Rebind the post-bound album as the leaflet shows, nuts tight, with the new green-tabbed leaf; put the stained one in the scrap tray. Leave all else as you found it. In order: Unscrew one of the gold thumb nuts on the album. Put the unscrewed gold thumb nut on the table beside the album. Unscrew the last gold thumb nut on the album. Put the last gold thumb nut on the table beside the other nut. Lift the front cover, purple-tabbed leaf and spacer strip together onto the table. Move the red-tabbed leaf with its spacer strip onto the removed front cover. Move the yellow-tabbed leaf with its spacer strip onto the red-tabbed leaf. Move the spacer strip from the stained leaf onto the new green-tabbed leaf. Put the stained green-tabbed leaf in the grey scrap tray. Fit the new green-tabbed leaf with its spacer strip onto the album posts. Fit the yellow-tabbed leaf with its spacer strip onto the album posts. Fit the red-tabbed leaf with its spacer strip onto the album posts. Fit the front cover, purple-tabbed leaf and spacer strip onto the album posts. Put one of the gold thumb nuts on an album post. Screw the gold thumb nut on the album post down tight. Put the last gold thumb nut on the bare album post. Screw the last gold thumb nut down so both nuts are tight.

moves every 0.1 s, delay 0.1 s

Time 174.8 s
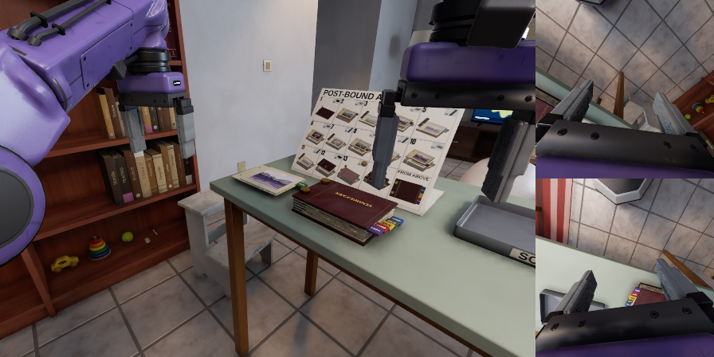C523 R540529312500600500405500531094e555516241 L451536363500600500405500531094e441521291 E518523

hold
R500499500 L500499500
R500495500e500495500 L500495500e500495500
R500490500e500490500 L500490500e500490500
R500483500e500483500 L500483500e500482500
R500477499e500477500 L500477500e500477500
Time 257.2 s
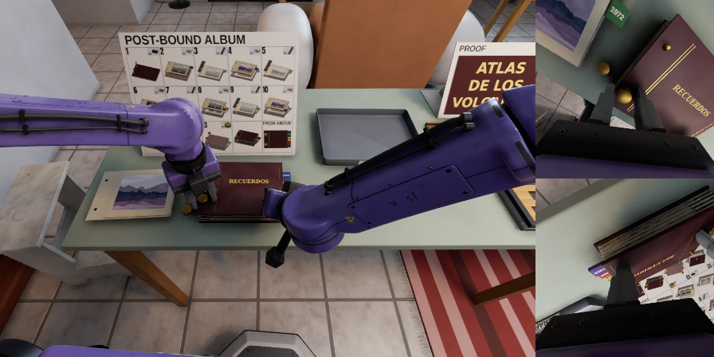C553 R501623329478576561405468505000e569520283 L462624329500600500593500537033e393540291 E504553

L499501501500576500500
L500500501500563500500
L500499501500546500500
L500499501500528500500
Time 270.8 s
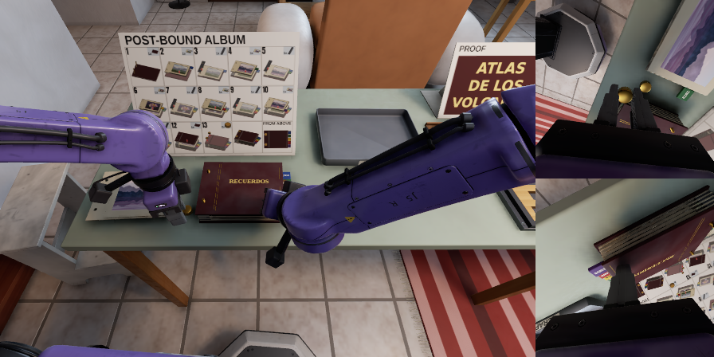C553 R501623329478576561405468505000e569520283 L451622318500600500481500598022e391526275 E504553

L497541497e500515520
L498538498e504512519
L499527499e504508514
L500517500e503505509
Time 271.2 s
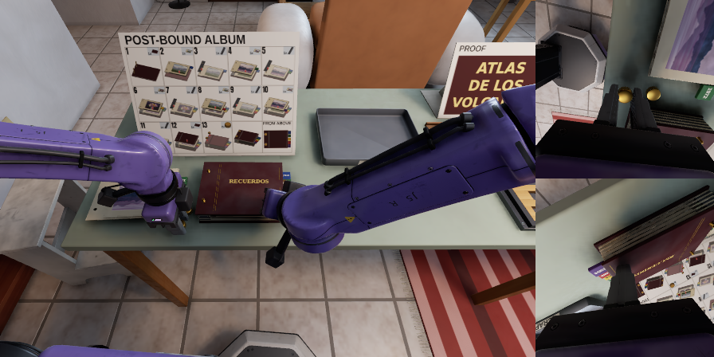C553 R501623329478576561405468505000e569520283 L450632317500600499499501600022e389532280 E504553

Le501503504
hold
hold
L500501500
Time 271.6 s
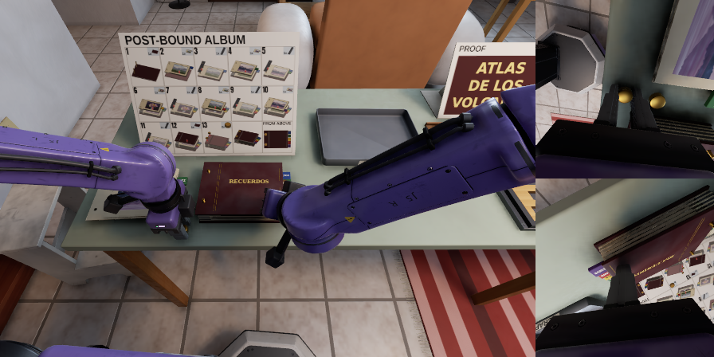C553 R501623329478576561405468505000e569520283 L450636317500600500499500600022e390533283 E504553

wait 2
R500493499 L500501500500500500515
R502483497499502500500 L500501500500500500511
R505478497496509499500
R508478498493517497500 L500498500
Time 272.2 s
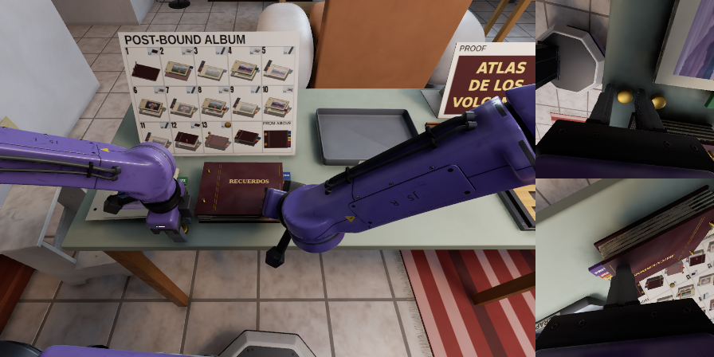C553 R501622328478576561405468506000e570519281 L450636316500600500499500600033e390533282 E504553

R510486498489526496500 L500488499
R510492499486533496500 L500476500
R510497498484537497500 L500463501
R511498497483539498500 L500453502e493488476
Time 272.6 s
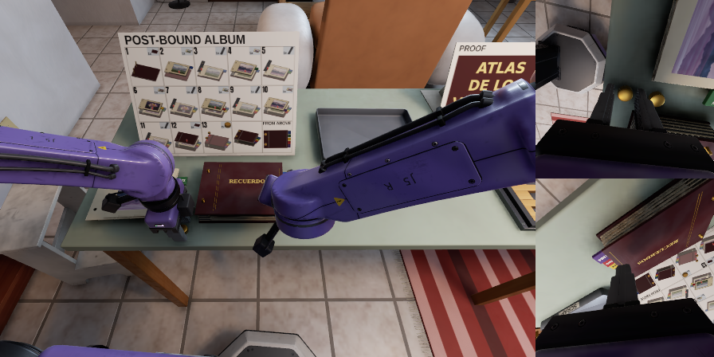C553 R504617328493582557408472529000e567515277 L450634316500600500499500600033e389532281 E504553

R511499496483540500500 L498451509e493490478
R510499495483540502500 L495454519e496494485
R509500496483540504500 L490467536e502498499
R508501497483540506500 L486480550e507502512
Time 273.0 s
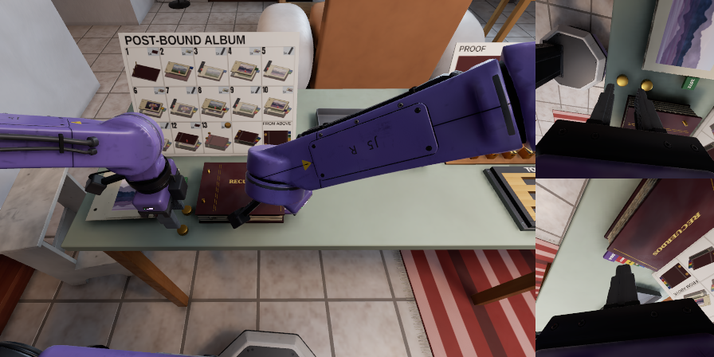C553 R507616327514590540428481567000e563517280 L449620319500600500499500600033e387529274 E504553

R507501497484539508500 L484491561e511506523
R506502497485540509500 L482496566e513508528
R504502497487539510500 L482498567e515510530
R503504498488537511535 L482498565e516511530
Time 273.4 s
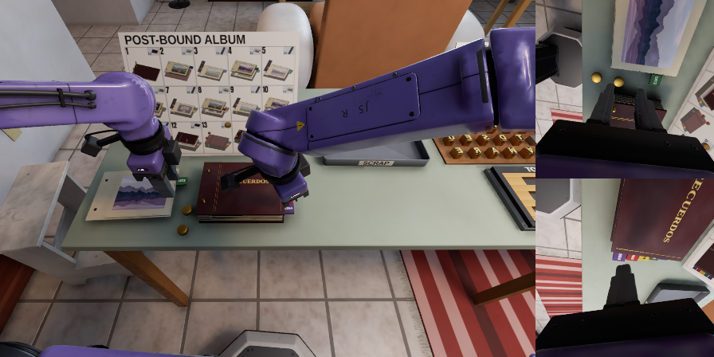C553 R509616326519597517463491592000e564521284 L445615334500600499499501600033e390530278 E504553

R503510499491529509500 L484499558e516511528
R504517500494519506500 L486499549e514510524
R504516501497510503500 L491500533
hold
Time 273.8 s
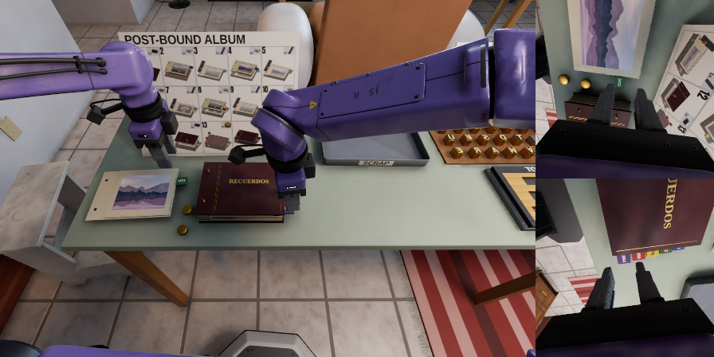C553 R510618326512599501496499600035e568525288 L440614352500600499499501600033e395533287 E504553

hold
L499500502
hold
hold
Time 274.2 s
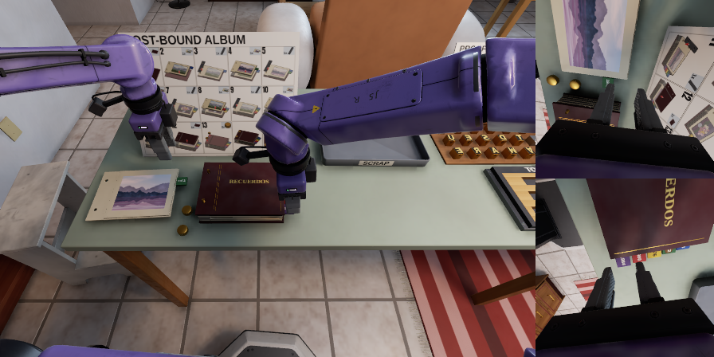C553 R511621326511599500500500600035e569527289 L439614357500600500499500600033e396534289 E504553

hold
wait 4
L500499500
hold
hold
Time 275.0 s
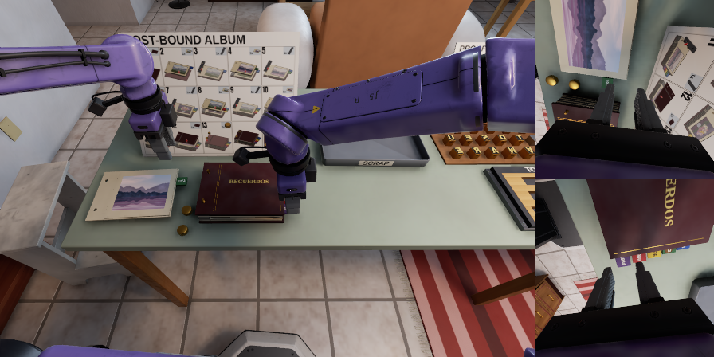C553 R511621326511599500500500600035e569527289 L438614357500600500499500600033e396534289 E504553

R499507499
R499515499
R499520499
R500520500
R500514500501500501500
